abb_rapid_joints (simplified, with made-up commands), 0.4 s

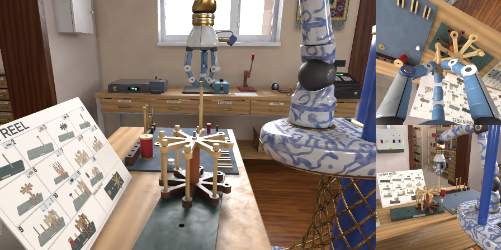R joints -36 10 -14 102 3 68 -62, 435 162 315, 1 1 -100, 12 99 1, 10, tips 0 -11 146, 12 7 146, -12 7 146. Torso joints 584. Base. Camera 419 904 405, 7 -96 -28, -100 -7 0
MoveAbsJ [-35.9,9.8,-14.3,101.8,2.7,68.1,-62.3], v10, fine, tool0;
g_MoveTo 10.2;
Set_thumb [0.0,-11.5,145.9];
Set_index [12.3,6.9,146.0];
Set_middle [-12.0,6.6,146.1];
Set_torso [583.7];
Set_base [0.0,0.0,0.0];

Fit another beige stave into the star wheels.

MoveAbsJ [-35.0,11.5,-13.9,106.3,3.9,61.7,-64.2], v100, fine, tool0;
g_MoveTo 0.0;
Set_thumb [0.0,-3.1,141.5];
Set_index [0.2,0.7,139.5];
Set_middle [-0.3,0.6,139.5];
Set_base [0.1,0.0,0.0];
